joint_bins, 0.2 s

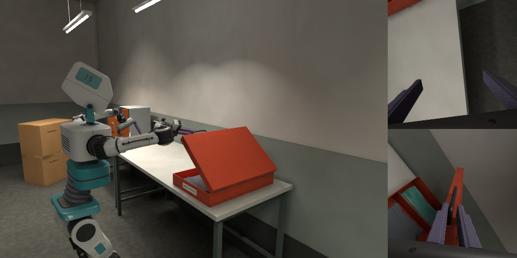R joints 106 41 -98 111 -154 81 40, 659 -211 1180, 95 -21 -24, 4 -67 74, 18. L joints 108 72 -89 116 -85 77 -48, 480 277 1060, 41 -22 -89, -91 2 -42, 126. Torso joints 356. Base. Camera -379 -1441 1512, 64 75 -19, 76 -65 1

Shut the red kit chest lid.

121 113 120 124 118 136 127 35 128 128 128 128 128 128 128 251 128 128 128 128
